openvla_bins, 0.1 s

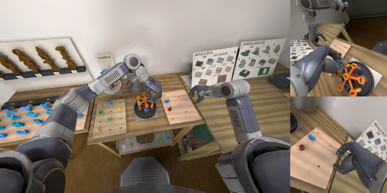R 305 14 602, 0 62 78, -18 -77 61, 33, tips 15 23 124, 24 71 125, 7 71 125, -10 40 66, -21 39 60. L 45 11 563, 1 63 78, -96 -22 19, 3, tips 15 -38 124, 24 -56 125, 6 -57 124, -10 -43 56, -22 -41 51. Base. Head -3 52. Camera 594, 0 -62 -79

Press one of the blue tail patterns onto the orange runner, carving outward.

128 128 128 128 128 128 87 128 128 128 128 128 128 128 128 128 128 128 128 128 128 128 128 130 130 128 128 128 0 128 124 126 127 129 127 128 130 127 128 128 128 128 128 128 128 128 128 128 128
